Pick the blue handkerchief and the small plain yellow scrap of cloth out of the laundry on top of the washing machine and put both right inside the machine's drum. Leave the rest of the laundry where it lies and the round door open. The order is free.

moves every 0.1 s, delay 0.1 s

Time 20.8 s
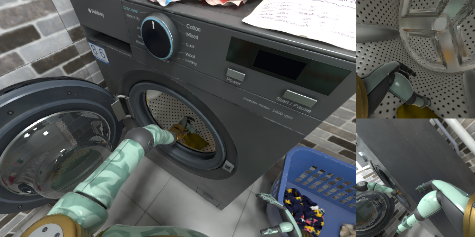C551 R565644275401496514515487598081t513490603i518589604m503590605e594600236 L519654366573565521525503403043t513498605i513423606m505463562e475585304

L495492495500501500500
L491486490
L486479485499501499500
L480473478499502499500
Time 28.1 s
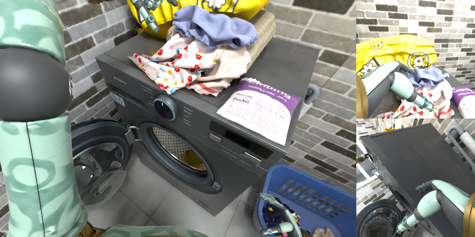C551 R565643275401496514515487598081t513490603i518589604m503590605e594600236 L495528346575565484462522410055t513506604i513415605m505463562e463524282

L542496517509500495500
L531498512506500496500
L519500507504501497500
L508501503
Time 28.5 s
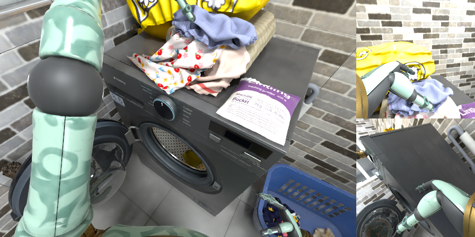C551 R565644275401496514515487598081t513490603i518589604m503590605e594600236 L511526353577563491463532413055t513506604i513415605m505463562e468529287

hold
hold
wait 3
L498501499
L498501498
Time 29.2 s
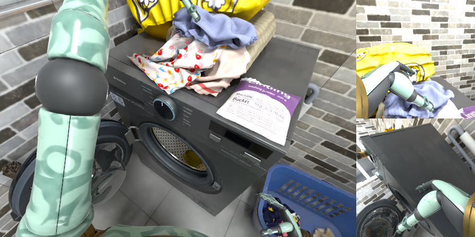C551 R565643275401496514515487598081t513490603i518589604m503590605e594600236 L513526354578562491463534413055t513506604i513415605m505463562e469530288

L498501498
hold
hold
L502505501t500495500i500504500
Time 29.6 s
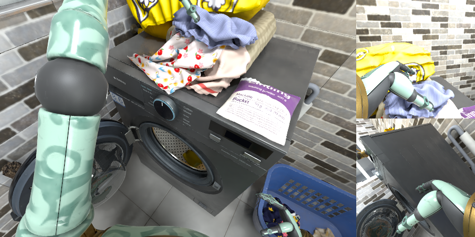C551 R565643275401496514515487598081t513490603i518589604m503590605e594600236 L513526354578562491463534413055t513506604i513415605m505463562e469530288

L506510504499499501500
L510516507t500496500i500504500
L512519508498500501500t500496500i500504500
L510519506498500501500t500496500i500505500
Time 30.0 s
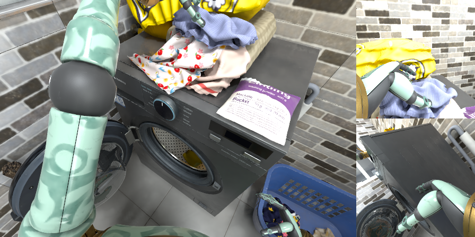C551 R565643275401496514515487598081t513490603i518589604m503590605e594600236 L516531357577563491464532413047t513501605i513420605m505463562e471532290

L506516504499499501500t500496500i500504500
L503513502t500496500i500504500
L502511500499500501500t500496500i500504500
L501507499i500504500
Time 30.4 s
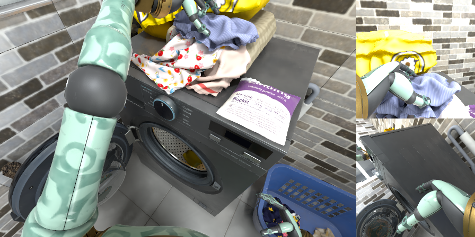C551 R565643275401496514515487598081t513490603i518589604m503590605e594600236 L519538359577564490464530412039t513496605i513426605m505463562e473534291

L499503499500500500500t500497500i500504500
Lt500497500i500504500
Lt500497500i500504500
Lt500497500i500505500
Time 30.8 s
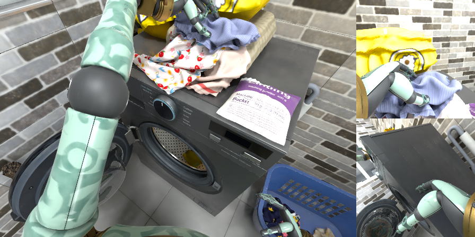C551 R565643275401496514515487598081t513490603i518589604m503590605e594600236 L520539359576564490463529412034t513493605i513431605m505463562e474535292

Lt500497500i500505500
Lt500496500i500505500
Lt500496500i500505500
Lt500496500i500505500
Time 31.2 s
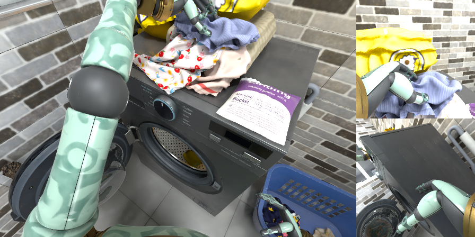C551 R565643275401496514515487598081t513490603i518589604m503590605e594600236 L520539359576564490463529412027t513489605i513437606m505463562e474535292

Lt500496500i500505500
Lt500495500i500506500
Lt500495500i500506500
Lt500495500i500506500
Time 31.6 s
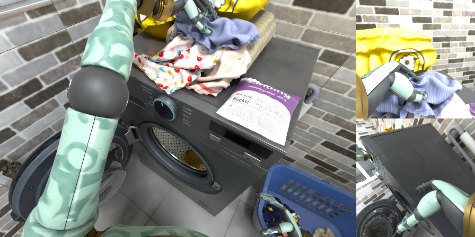C551 R565643275401496514515487598081t513490603i518589604m503590605e594600236 L520539359576564490463529412019t513484605i513443606m505463562e474535292

Lt499495500i500506500
Lt499495500i500506500
Lt499494500i500506500
Lt500494500i501507500
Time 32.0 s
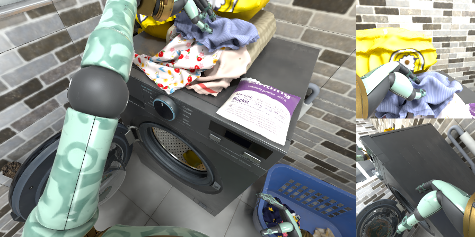C551 R565643275401496514515487598081t513490603i518589604m503590605e594600236 L520539359576564490463529412010t513479605i513450606m505463562e474535292

Lt500494499i501507499
Lt500494500i501507499
Lt500495500i501506498
Lt500495500
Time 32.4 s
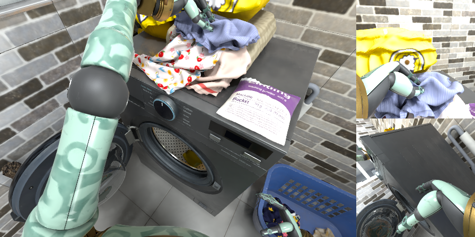C551 R565643275401496514515487598081t513490603i518589604m503590605e594600236 L520539359576564490463529412000t513472605i514458605m505463562e474535292

Lt500494500
Lt501493498i501506498
L498499498t502482493i503516492m500500498
L497494497t503472488i505525486m500500497
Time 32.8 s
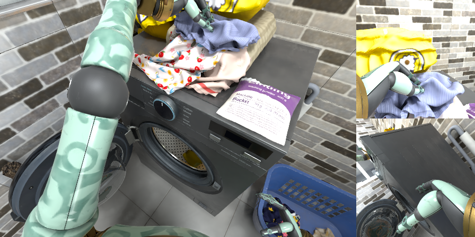C551 R565643275401496514515487598081t513490603i518589604m503590605e594600236 L520539359576564490463529412000t512472605i515460605m505463562e474535292

L496489495t504470486i506527483
L493483492501501500500m500500497
L489479488501502499500
L483478483501502499500m500500497
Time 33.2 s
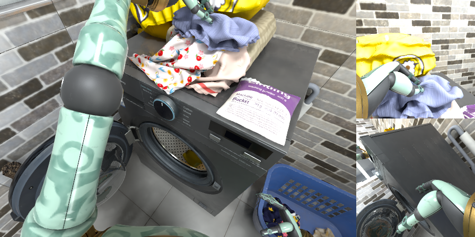C551 R565643275401496514515487598081t513490603i518589604m503590605e594600236 L518533357576564490462530412000t512471605i514460605m505463558e472534292

L480480479
L484485481501501500500m500500498
L489491487m500500498
L494497494m500500498
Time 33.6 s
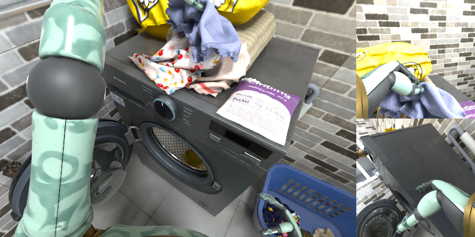C551 R565643275401496514515487598081t513490603i518589604m503590605e594600237 L511525350576564489461532413000t512471605i514460605m505463556e470528286

Lm500500498
Lm500499498
hold
hold
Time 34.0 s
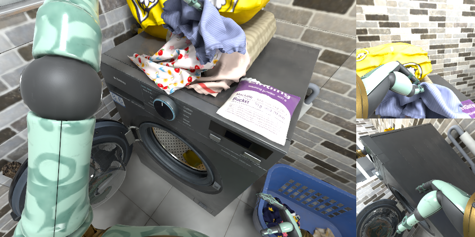C551 R565643275401496514515487598081t513490603i518589604m503590605e594600236 L510525349576564489461531413000t512471605i514460605m505462553e469527285

hold
hold
hold
hold
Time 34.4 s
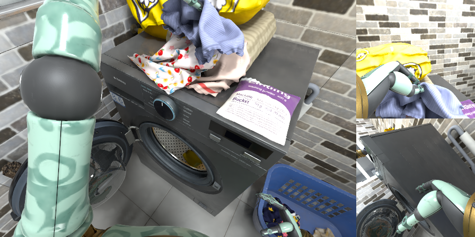C551 R565643275401496514515487598081t513490603i518589604m503590605e594600236 L510525349576564489461531414000t512471605i514460605m505462553e469527285

hold
hold
hold
hold
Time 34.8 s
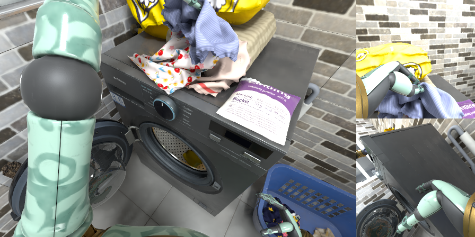C551 R565643275401496514515487598081t513490603i518589604m503590605e594600236 L510525349576564489461531413000t512471605i514460605m505462553e469527285

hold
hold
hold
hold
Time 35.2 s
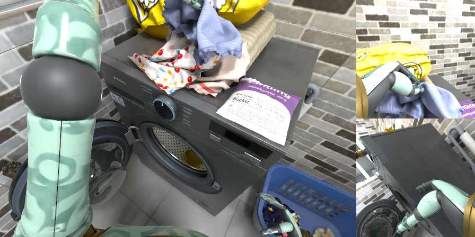C551 R565643275401496514515487598081t513490603i518589604m503590605e594600236 L510525349576564489461531413000t512471605i514460605m505462553e469527285

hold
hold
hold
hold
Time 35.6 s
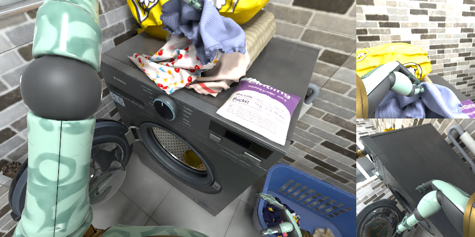C551 R565643275401496514515487598081t513490603i518589604m503590605e594600236 L510525349576564489461531413000t512471605i514460605m505462553e469527285

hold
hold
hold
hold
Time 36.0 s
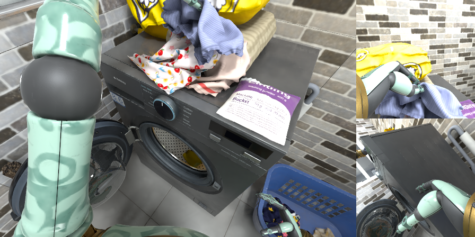C551 R565643275401496514515487598081t513490603i518589604m503590605e594600236 L510525349576564489461531413000t512471605i514460605m505462553e469527285

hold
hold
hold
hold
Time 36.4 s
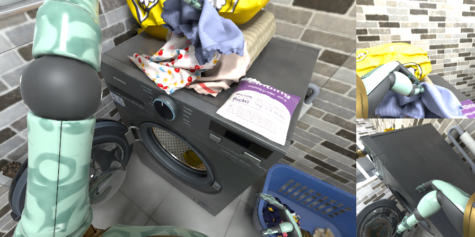C551 R565643275401496514515487598081t513490603i518589604m503590605e594600236 L510525349576564489461531413000t512471605i514460605m505462553e469527285

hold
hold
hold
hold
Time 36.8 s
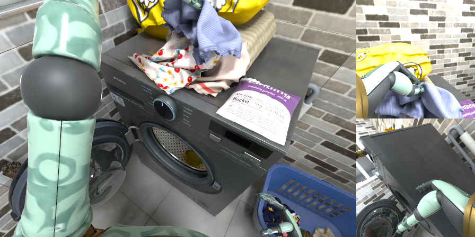C551 R565643275401496514515487598081t513490603i518589604m503590605e594600236 L510525349576564489461531413000t512471605i514460605m505462553e469527285

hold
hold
L493500496499501500500
L485501492497502500500
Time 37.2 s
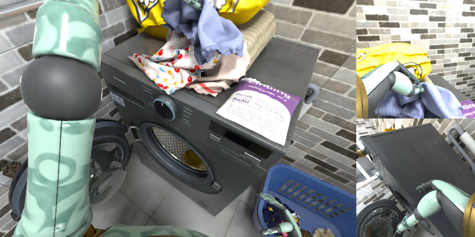C551 R565643275401496514515487598081t513490603i518589604m503590605e594600236 L510525349576564489461531413000t512471605i514460605m505462553e469527285

L473503486495502500500e487492494
L463506481493503501500
L458510477492504502500
L457514476492504502500
